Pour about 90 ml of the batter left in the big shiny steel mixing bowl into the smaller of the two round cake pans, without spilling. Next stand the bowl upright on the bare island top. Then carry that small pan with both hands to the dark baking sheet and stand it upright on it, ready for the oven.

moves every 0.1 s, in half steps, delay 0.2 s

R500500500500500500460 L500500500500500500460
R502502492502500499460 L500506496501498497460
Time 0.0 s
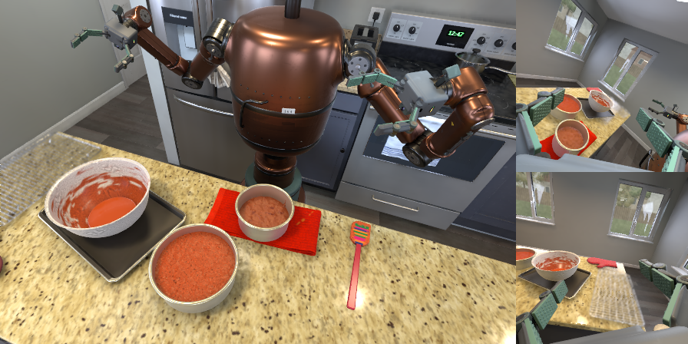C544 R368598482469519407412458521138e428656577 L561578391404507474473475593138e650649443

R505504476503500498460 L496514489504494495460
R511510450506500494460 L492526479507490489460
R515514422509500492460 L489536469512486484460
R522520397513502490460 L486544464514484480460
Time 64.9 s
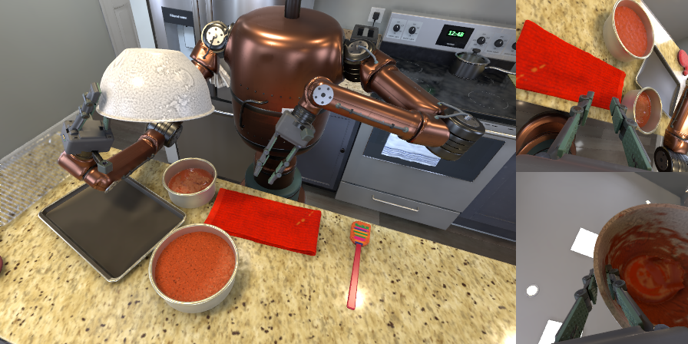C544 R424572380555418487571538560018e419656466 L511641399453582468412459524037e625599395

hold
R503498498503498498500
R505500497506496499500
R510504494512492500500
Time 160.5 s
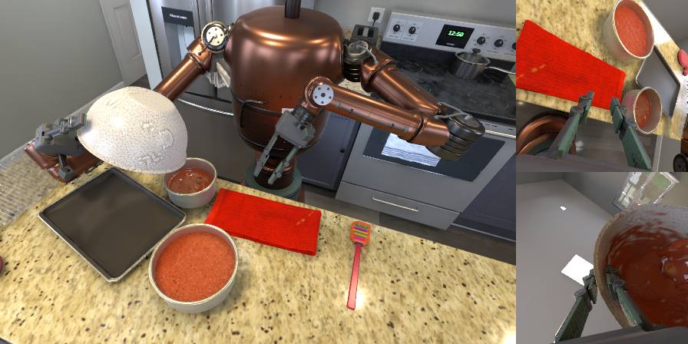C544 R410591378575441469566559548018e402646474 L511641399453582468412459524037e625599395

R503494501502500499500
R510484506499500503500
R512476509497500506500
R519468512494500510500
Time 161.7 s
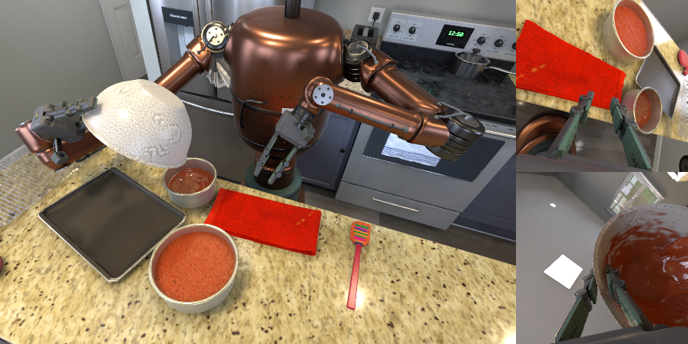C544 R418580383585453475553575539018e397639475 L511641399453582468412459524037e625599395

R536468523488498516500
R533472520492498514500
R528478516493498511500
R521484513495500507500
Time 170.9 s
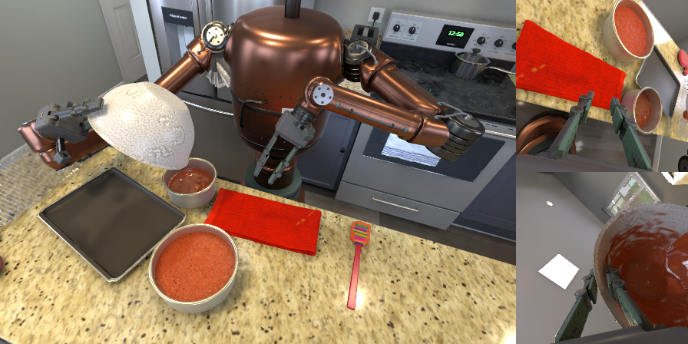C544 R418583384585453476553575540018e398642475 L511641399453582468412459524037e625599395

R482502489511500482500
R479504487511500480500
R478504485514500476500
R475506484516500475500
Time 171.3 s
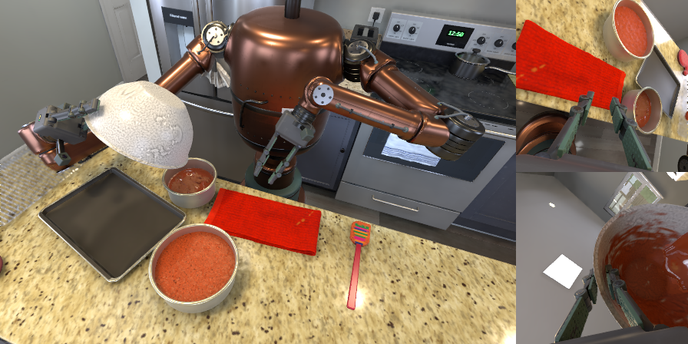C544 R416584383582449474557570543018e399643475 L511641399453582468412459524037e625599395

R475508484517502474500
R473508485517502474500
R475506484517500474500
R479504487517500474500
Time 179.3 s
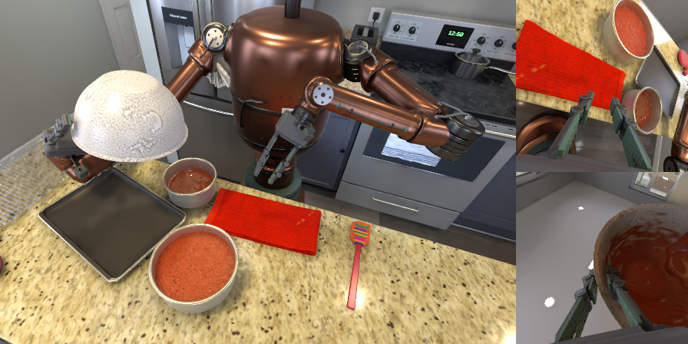C544 R405588376557430458578531555018e407655480 L511641399453582468412459524037e625599395

R501496502502500499500
R504496502499500503500
R506496503495500507500
R510494506493500511500
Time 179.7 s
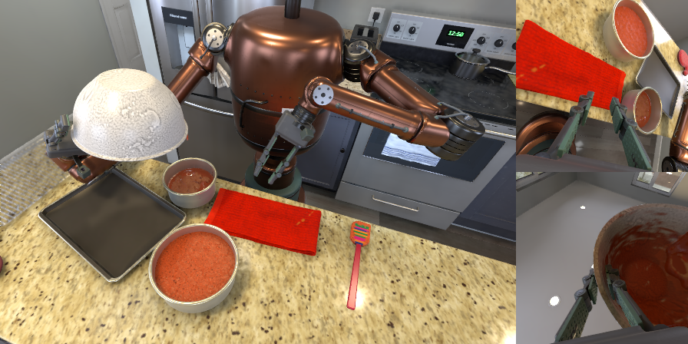C544 R405588376557429458578529555018e406655481 L511641399453582468412459524037e625599395

R513492506490500515500
R515490510489500518500
R518488511489500520500
R521488513487500521500
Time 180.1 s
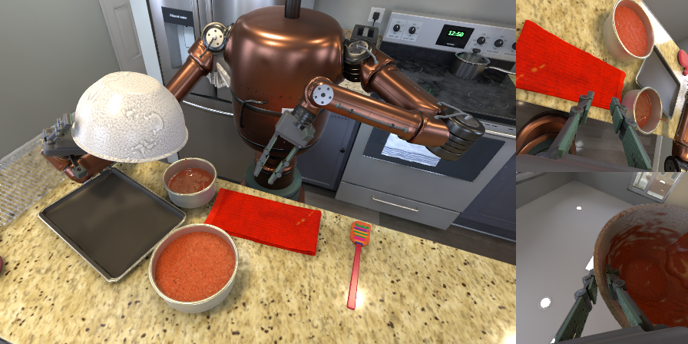C544 R407587377563432462575539553018e404651478 L511641399453582468412459524037e625599395

R523490512487500521500
R524488514486500520500
R524488514488500519500
R521488513491500517500
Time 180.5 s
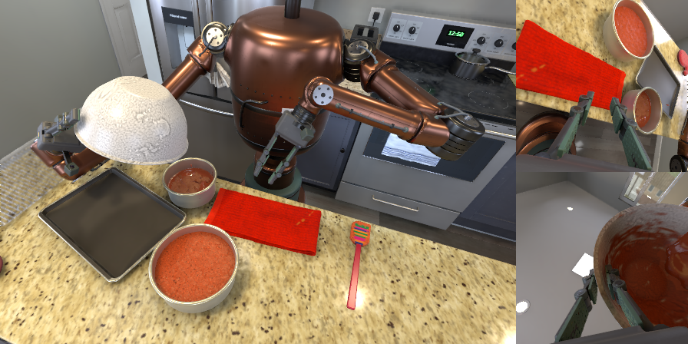C544 R409586379571438467569552550018e402648477 L511641399453582468412459524037e625599395

R519488512494500513500
R515490510495500507500
R511492507498500504500
R506496503
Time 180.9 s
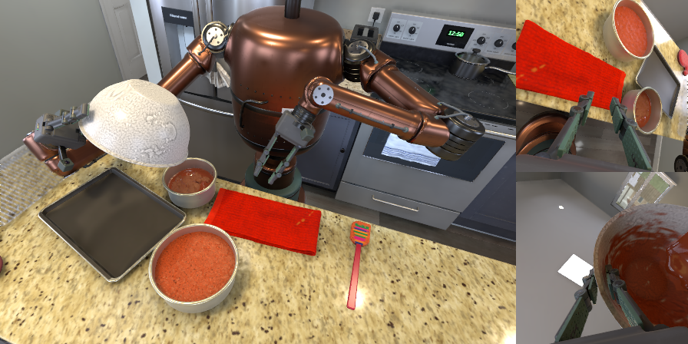C544 R413585381579445471562564545018e400644476 L511641399453582468412459524037e625599395

R500496500502500496500
R495500496505500493500
R490502494506500487500
R486504492509500483500
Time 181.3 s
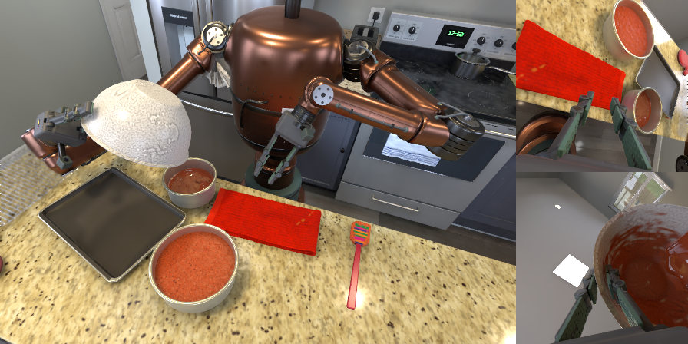C544 R414584382579446472560566544018e400644476 L511641399453582468412459524037e625599395

R482504489512500481500
R481504488513500479500
R480504486515500478500
R481506488516500475500
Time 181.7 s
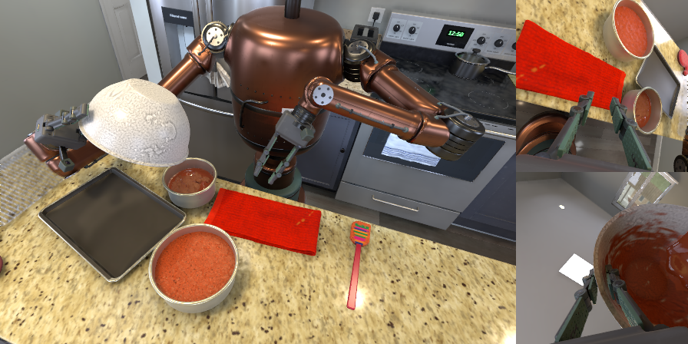C544 R412585380575442470565560547018e401646476 L511641399453582468412459524037e625599395

R481504488517500474500
R482506489517500474500
R483504491516500475500
R486506492514500476500
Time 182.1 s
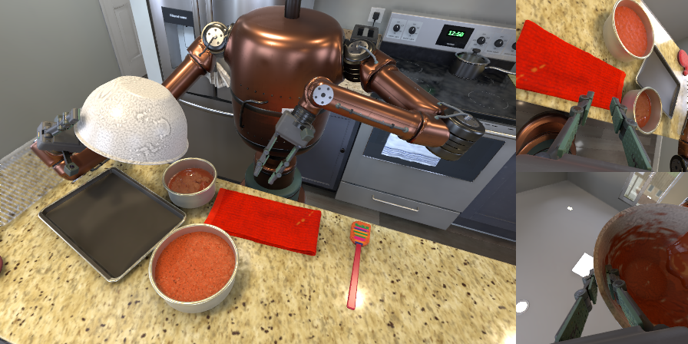C544 R409586378569436465571549551018e403649477 L511641399453582468412459524037e625599395

R489504493513500479500
R491502496512500481500
R494500497510500485500
R496498498508500486500
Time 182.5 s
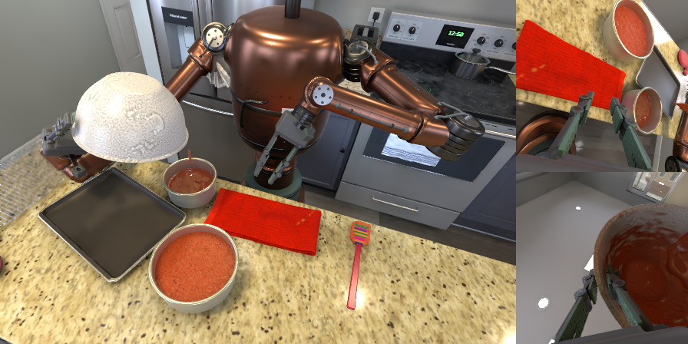C544 R406588377560431460577534554018e406653480 L511641399453582468412459524037e625599395

hold
hold
R503498501502500499500
R504498502499500503500
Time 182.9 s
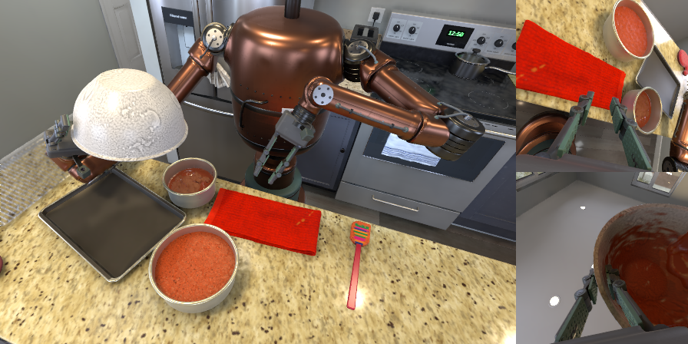C544 R405588376556429457578528555018e407655481 L511641399453582468412459524037e625599395

R504496502497500506500
R506494503493500508500
R509492504493500511500
R513492506492500514500
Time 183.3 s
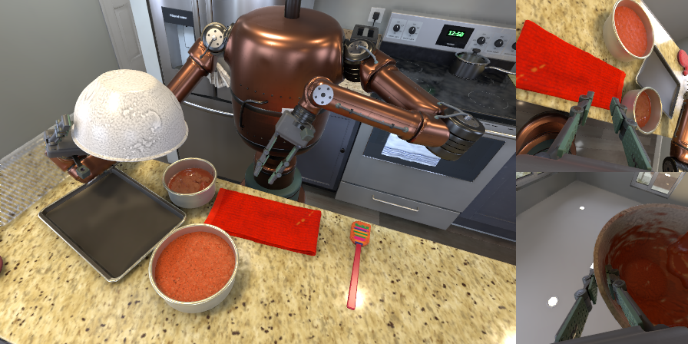C544 R406588376558430459577532555018e406653480 L511641399453582468412459524037e625599395

R515490510491500517500
R518490511489500518500
R519488512488500519500
R521490513488500519500
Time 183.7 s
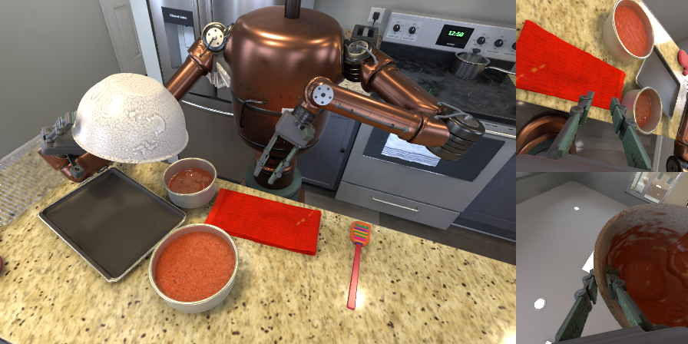C544 R407587378565434463573543553018e403650478 L511641399453582468412459524037e625599395

R521490513488500519500
R521488513489500518500
R520488511491500517500
R518488511494500513500
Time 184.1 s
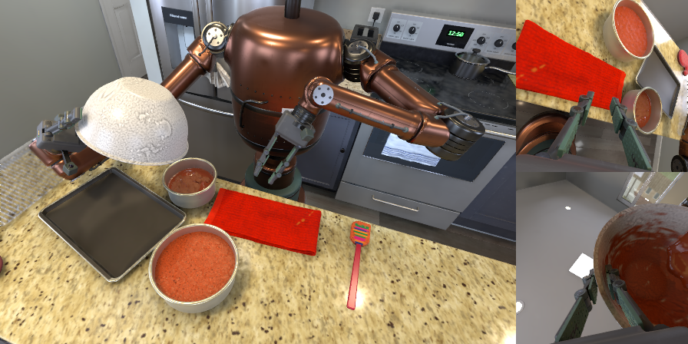C544 R411586380574440469567557548018e401646476 L511641399453582468412459524037e625599395

R517490509496500509500
R514494508496500505500
R510494506497500502500
hold
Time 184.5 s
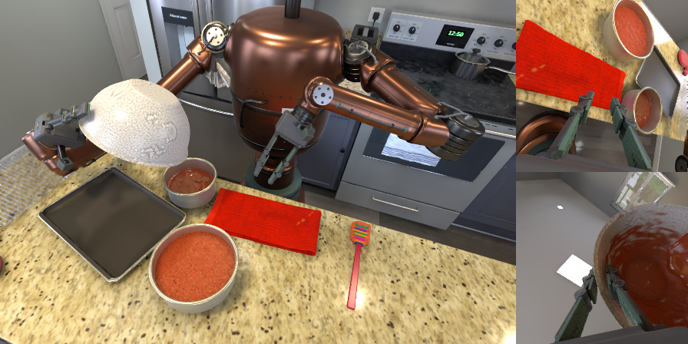C544 R413584381578445471562564546018e400644476 L511641399453582468412459524037e625599395

R503496501502500499500
R501498502
hold
hold
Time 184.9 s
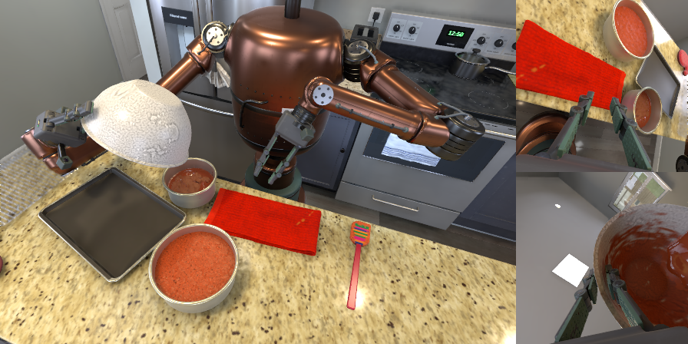C544 R414584382580447472560567544018e399644476 L511641399453582468412459524037e625599395

hold
hold
hold
hold
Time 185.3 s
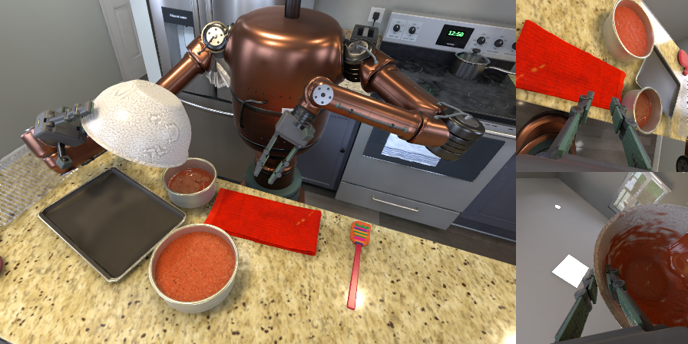C544 R414584382580447472560567544018e399644476 L511641399453582468412459524037e625599395

hold
hold
R499496498
R498498497503500494500
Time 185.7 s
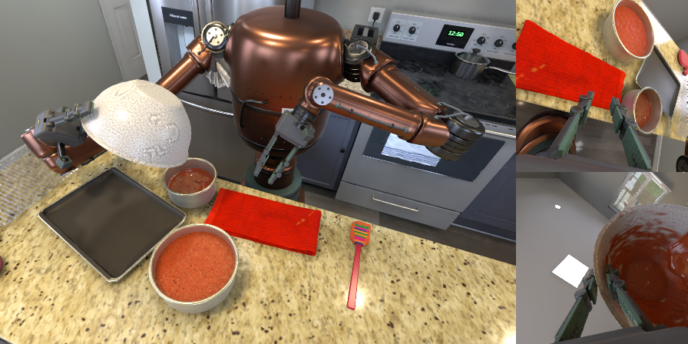C544 R414584382580447472560567544018e399644476 L511641399453582468412459524037e625599395

R494500497506500490500
R490502494508500486500
R486504492510500485500
R484504488511500482500
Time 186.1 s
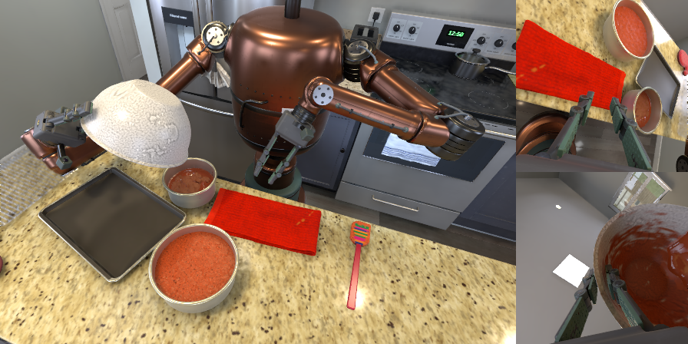C544 R414584381579445472561565545018e400644476 L511641399453582468412459524037e625599395

R481506488513500479500
R481504488514500476500
R480504489516500475500e519528505
R481504488516500475500
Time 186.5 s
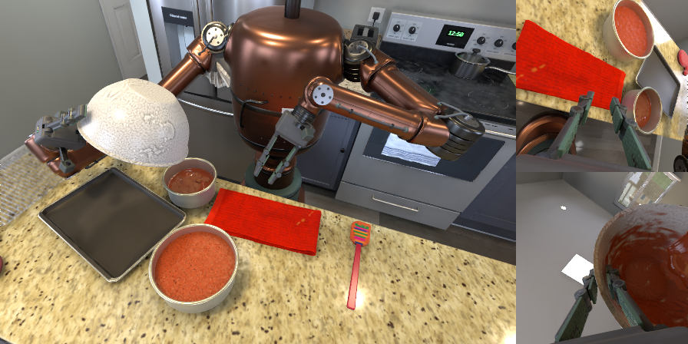C544 R411586380574440469567557548018e401647476 L511641399453582468412459524037e625599395

R482504489516500475500
R485506490516500475500
R486504492514500476500
R487504494515500478500
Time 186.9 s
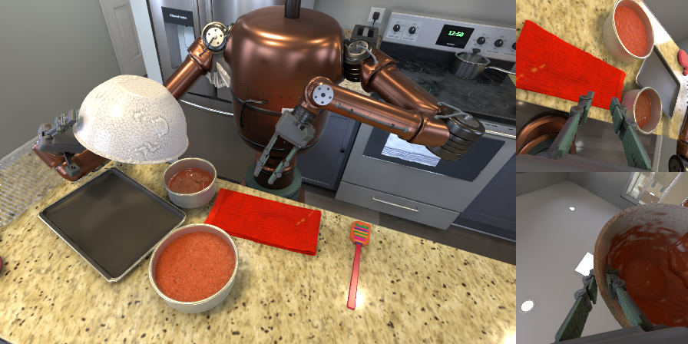C544 R408587378567435464572546552018e404650477 L511641399453582468412459524037e625599395

R491502496512500481500
R494500497512500484500
R496498498507500489500
R499498498506500490500
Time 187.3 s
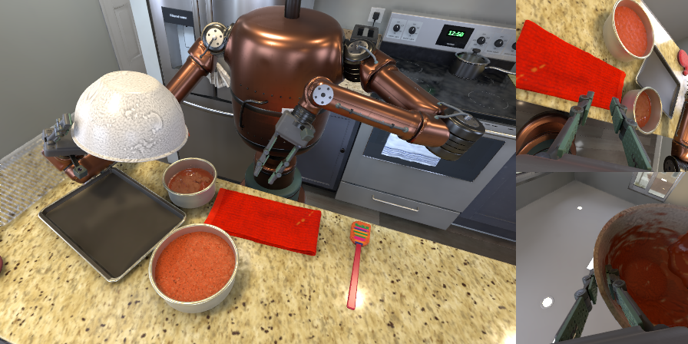C544 R405588376558430459577532555018e406654480 L511641399453582468412459524037e625599395

R501496497503500494500
R503498501501500497500
R504496502499500503500
R505496504497500506500
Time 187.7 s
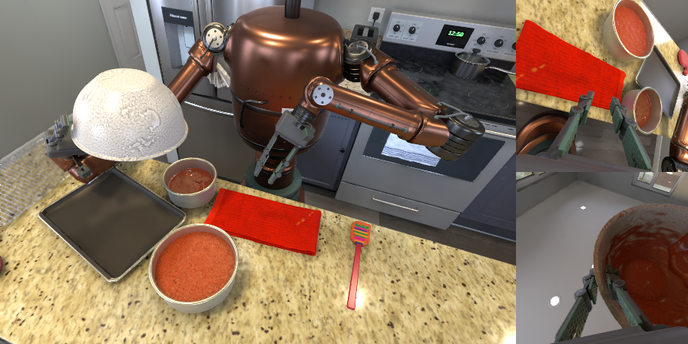C544 R405588376556429457578528555018e407655481 L511641399453582468412459524037e625599395

R506494503496500509500
R509494504493500511500
R513492506492500514500
R515490510488500516500
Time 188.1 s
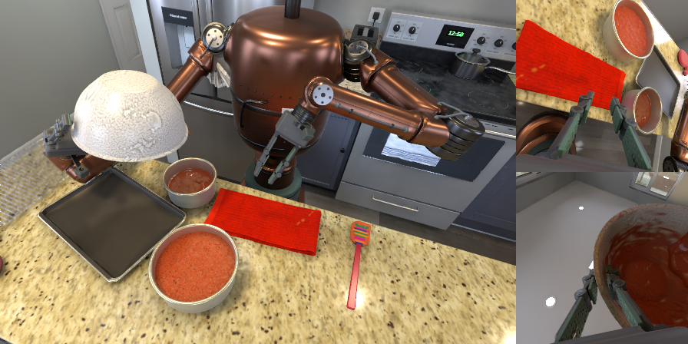C544 R406588377560431460576534554018e405653479 L511641399453582468412459524037e625599395

R518488511489500518500
R519488512488500519500
R520490511489500520500
R521490513488500519500
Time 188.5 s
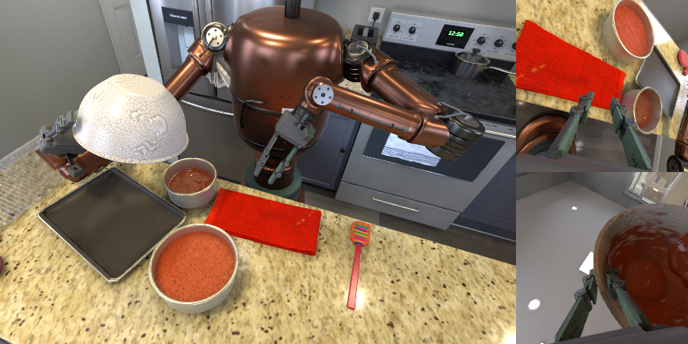C544 R408587378568435465572547552018e403649477 L511641399453582468412459524037e625599395

R523490512491500517500
R521490513492500514500
R519488512493500511500
R515490510494500510500
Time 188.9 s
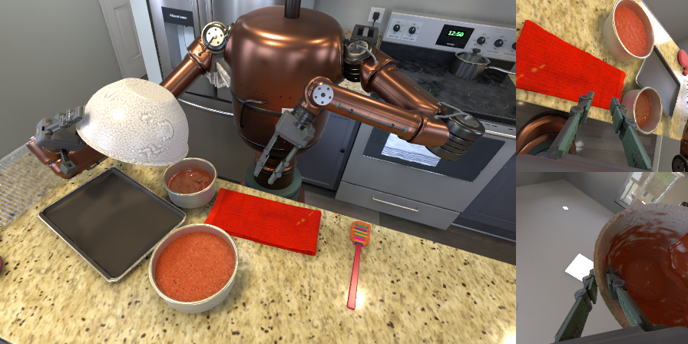C544 R412586380575442469565559547018e401646476 L511641399453582468412459524037e625599395

R513492506497500506500
R507494505498500504500
hold
R500496500502500496500
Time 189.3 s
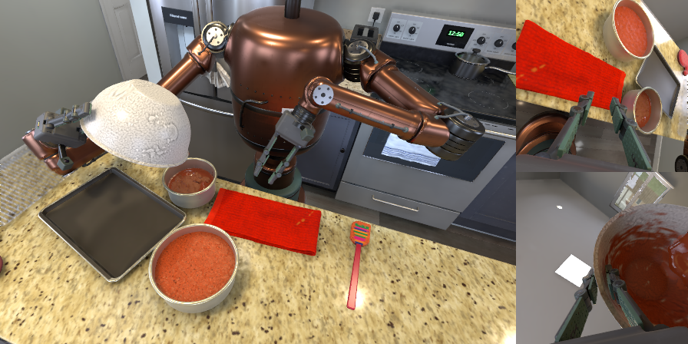C544 R414584381579446472561566545018e400644476 L511641399453582468412459524037e625599395

R495500496506500490500
R490502494508500486500
R486504492509500483500
R482504489511500482500
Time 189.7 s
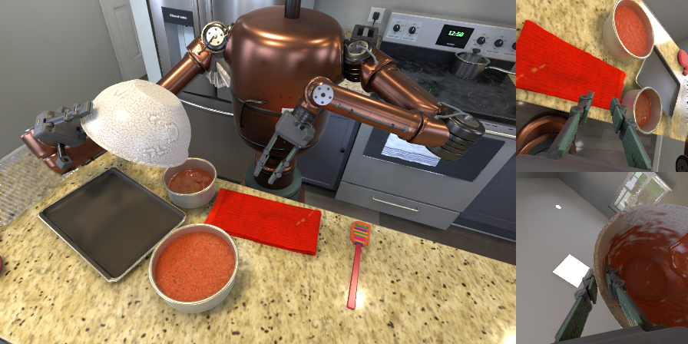C544 R414584381579445472561565545018e400645476 L511641399453582468412459524037e625599395

R481504488513500479500
R480506486515500478500
R481504488516500475500
R480504489516500475500
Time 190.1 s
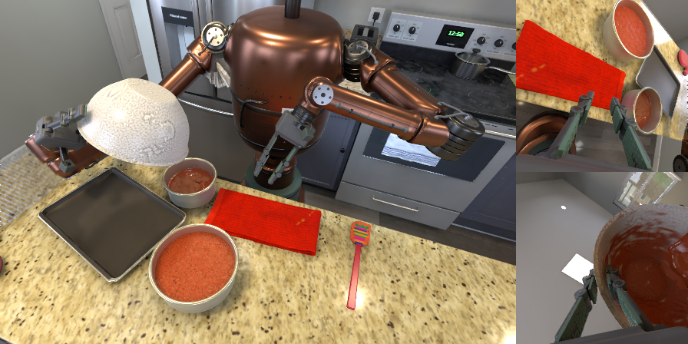C544 R411586380574440469567557548018e402647476 L511641399453582468412459524037e625599395

R482506489516500475500
R483506491516500475500
R488506491515500478500
R489504493515500478500
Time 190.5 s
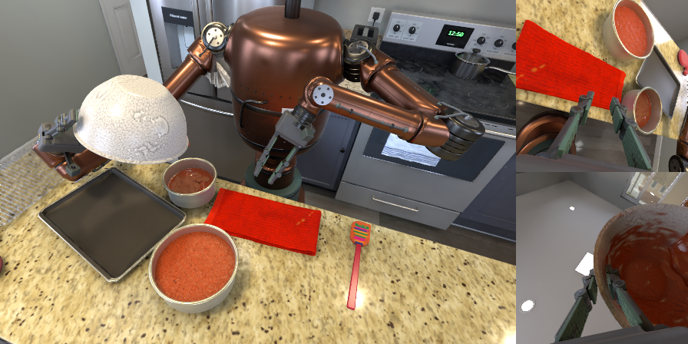C544 R407587378566434464573544552018e404651478 L511641399453582468412459524037e625599395

R491500496512500481500
R494500497511500482500
R496498498
R499498498506500490500
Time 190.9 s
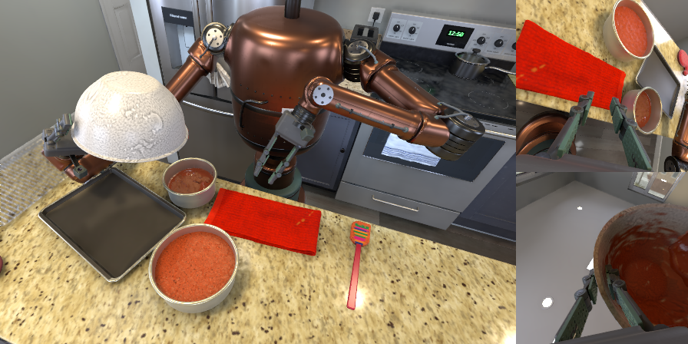C544 R406588376559430459577533555018e406653480 L511641399453582468412459524037e625599395

hold
R503496501501500497500
R504496502499500503500
R504496502497500506500
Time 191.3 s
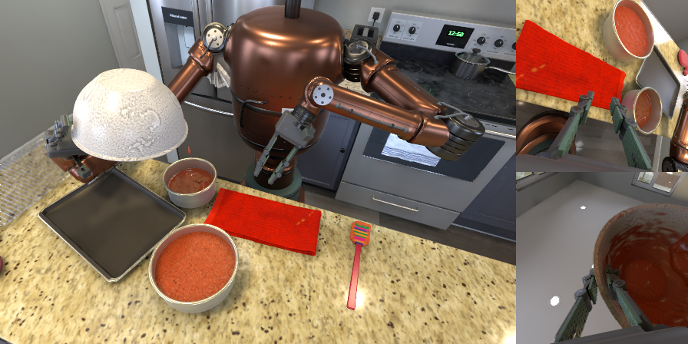C544 R405588376556429457578528555018e407655481 L511641399453582468412459524037e625599395

R506496503494500510500
R510494506493500511500
R513492506492500514500
R514490508491500517500
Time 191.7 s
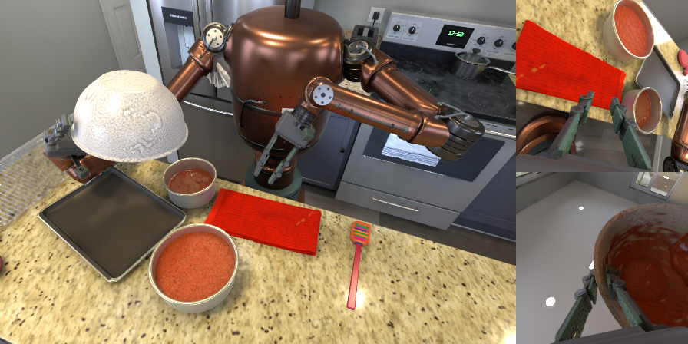C544 R406588377559430459577533555018e406654480 L511641399453582468412459524037e625599395

R517488509489500518500
R519488512488500519500
R521490513488500519500
R521490513488500519500
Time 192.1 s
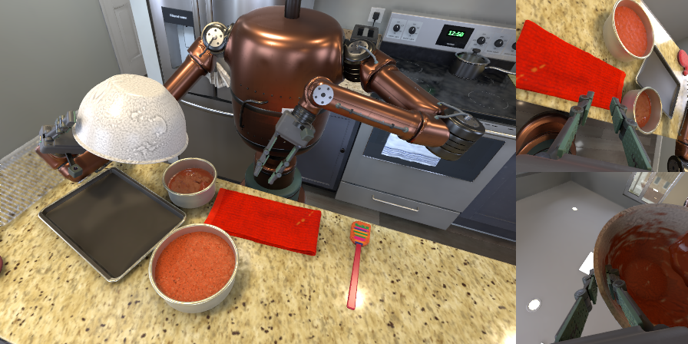C544 R408587378568435465572547551018e403649477 L511641399453582468412459524037e625599395

R521488513489500518500
R521488513490500515500
R519488512493500511500
R518490511494500510500
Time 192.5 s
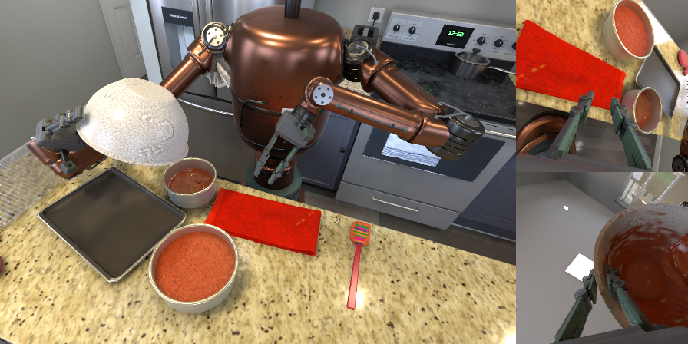C544 R411586380575441469566558548018e401646476 L511641399453582468412459524037e625599395

R513492506497500506500
R509494504
R505496504500500500500
hold
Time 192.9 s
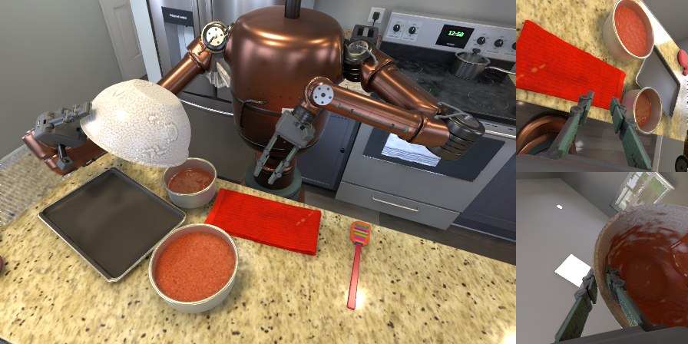C544 R414584382579446472561566544018e399644476 L511641399453582468412459524037e625599395

hold
hold
hold
hold
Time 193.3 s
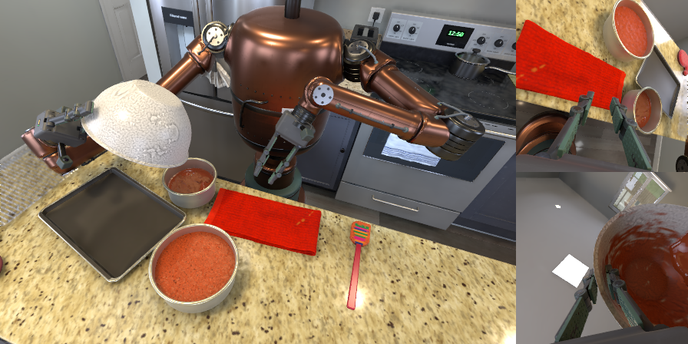C544 R414584382580447472560567544018e399644476 L511641399453582468412459524037e625599395

hold
hold
hold
hold
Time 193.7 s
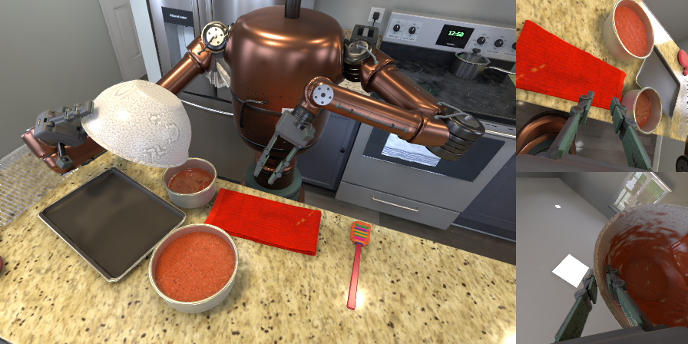C544 R414584382580447472560567544018e399644476 L511641399453582468412459524037e625599395

R499498498504500495500
R495498496505500493500
R489502493508500486500
R484504488511500482500
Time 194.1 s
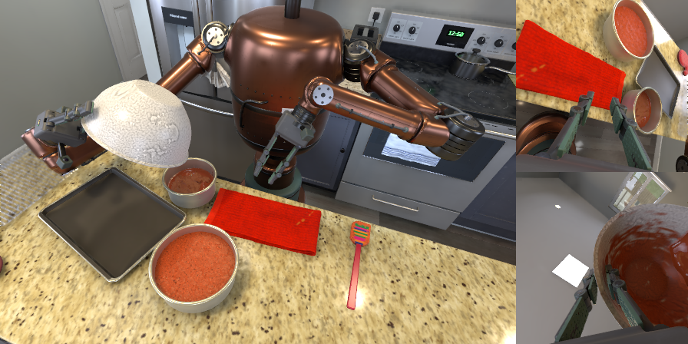C544 R414584382580447472560567544018e399644476 L511641399453582468412459524037e625599395

R479506487515500478500
R478506485516500475500
R475506484518500471500
R475508484519500468500
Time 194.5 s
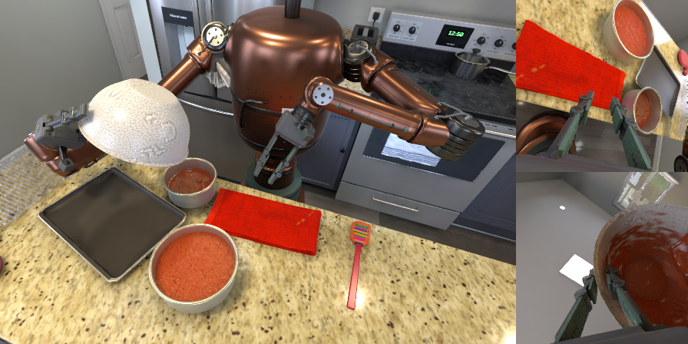C544 R412585380576442469565560547018e400645476 L511641399453582468412459524037e625599395

R476508486519500468500e525536511
R480508489519500468500e524536514
R485506490516500472500e524534514
R489502493516500475500e516528516
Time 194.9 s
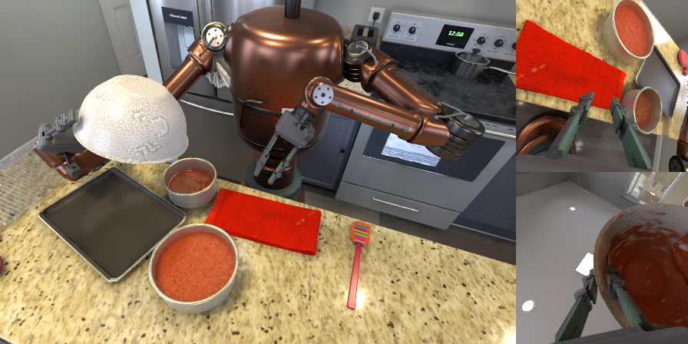C544 R408587378566434464573545552018e403650478 L511641399453582468412459524037e625599395

R493500495512500481500e513522511
R496498498509500488500
hold
R503496501500500500500
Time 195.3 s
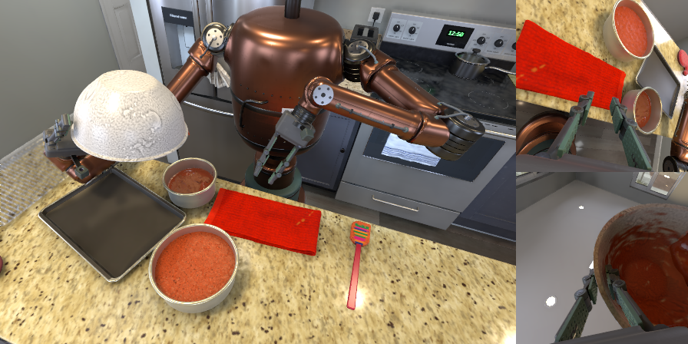C544 R405588376557429458578530555018e407655481 L511641399453582468412459524037e625599395

R506496503496500505500
R507496505493500511500
R511492507490500515500
R515490510489500518500
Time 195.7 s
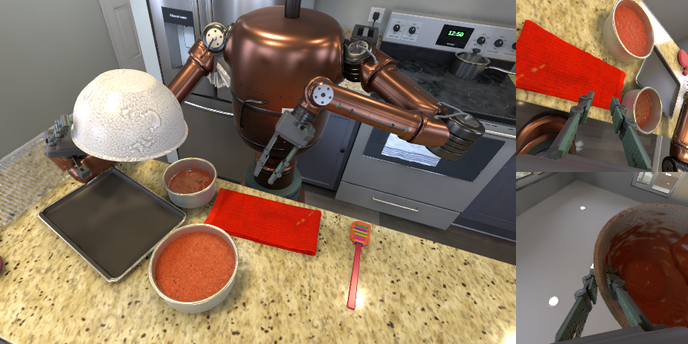C544 R405588376558430459577532555018e406654479 L511641399453582468412459524037e625599395

R519488512487500521500
R523488512486500524500
R524488514486500524500
R525488516485500522500
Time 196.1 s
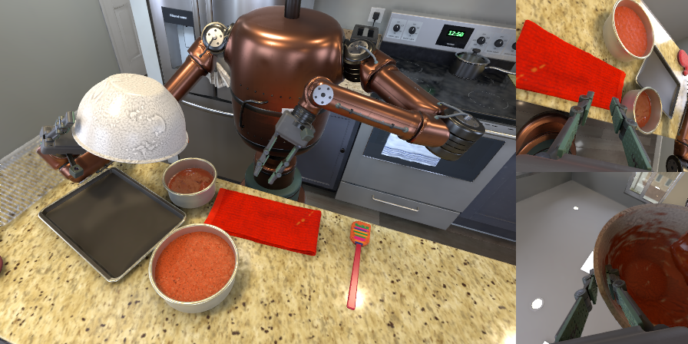C544 R408587378567435464572546552018e403649477 L511641399453582468412459524037e625599395

R525488516488500519500
R522488515490500515500
R518488511493500511500
R513490506497500506500
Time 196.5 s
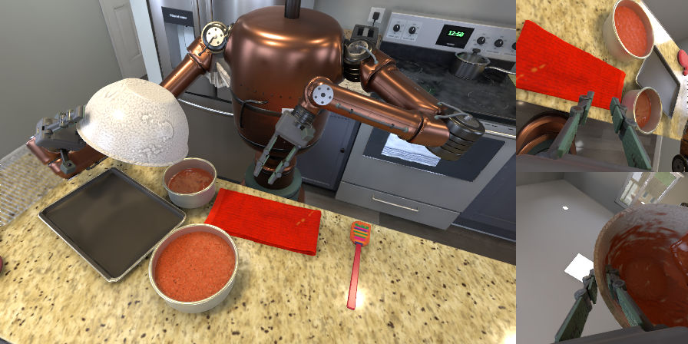C544 R412585380576442470565560547018e401646476 L511641399453582468412459524037e625599395

R505494501
R499498498504500495500
R491502496507500489500
R484504493511500482500
